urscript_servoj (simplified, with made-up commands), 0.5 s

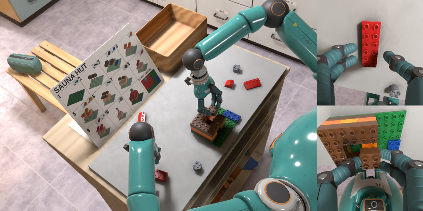R joints 144 42 -103 89 137 -84 155, 430 -4 970, -29 -2 -96, 1 -100 2, 26, tips 0 -21 145, 12 21 146, -12 22 146. L joints 117 89 -83 111 -76 87 -26, 474 297 924, -1 0 -100, 28 -96 -1, 43, tips 0 31 146, 12 -29 146, -12 -30 147. Torso joints 383. Base. Camera 46 583 1951, 45 -40 -80, -77 -63 -13
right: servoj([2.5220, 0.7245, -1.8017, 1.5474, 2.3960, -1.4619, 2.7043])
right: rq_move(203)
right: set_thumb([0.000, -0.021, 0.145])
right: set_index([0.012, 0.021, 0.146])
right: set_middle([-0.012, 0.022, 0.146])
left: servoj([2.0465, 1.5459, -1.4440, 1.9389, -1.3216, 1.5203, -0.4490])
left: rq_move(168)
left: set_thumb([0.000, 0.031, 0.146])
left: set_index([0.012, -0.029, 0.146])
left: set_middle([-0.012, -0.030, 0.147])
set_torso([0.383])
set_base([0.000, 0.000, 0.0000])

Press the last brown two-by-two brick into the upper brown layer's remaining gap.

right: servoj([2.5157, 0.7214, -1.8043, 1.5583, 2.3812, -1.4466, 2.7035])
right: rq_move(233)
right: set_thumb([0.000, 0.003, 0.135])
right: set_index([0.012, 0.001, 0.139])
right: set_middle([-0.012, 0.002, 0.139])
left: servoj([2.0273, 1.5404, -1.4495, 1.9427, -1.3382, 1.4994, -0.4409])
left: rq_move(167)
left: set_thumb([0.000, 0.030, 0.146])
left: set_index([0.012, -0.030, 0.146])
left: set_middle([-0.012, -0.029, 0.147])
set_base([0.000, 0.000, 0.0001])
